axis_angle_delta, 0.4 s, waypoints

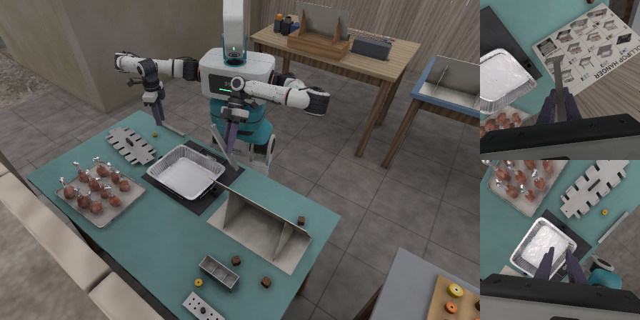R 340 -271 299, 0 0 -100, -98 -22 0, 30. L 435 92 308, 61 -1 -79, 47 80 36, 19. Base. Camera 1227 424 1091, -67 -24 -70, -32 95 -1

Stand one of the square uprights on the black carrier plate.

right position: 0.0 0.0 0.0; rotation: 1.00 0.06 -0.02 0.1
left position: 0.5 -6.0 -9.9; rotation: -0.91 -0.13 0.39 21.7; gripper: 0.0
base: 0.0 0.0 0.0
